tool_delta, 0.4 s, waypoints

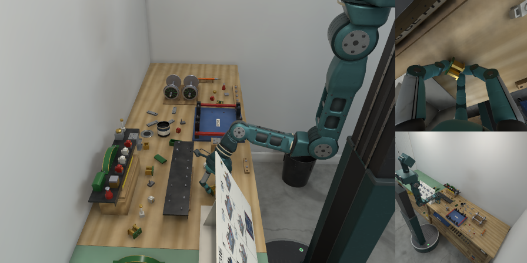R 81 832 820, 0 100 0, 89 0 45, 22, tips 0 -35 152, 10 6 150, -10 6 151. Base. Camera 854, 1 58 82, 100 -1 0

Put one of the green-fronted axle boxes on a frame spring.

R501500485500500500485t500509497i496497498m505496497 B500500501
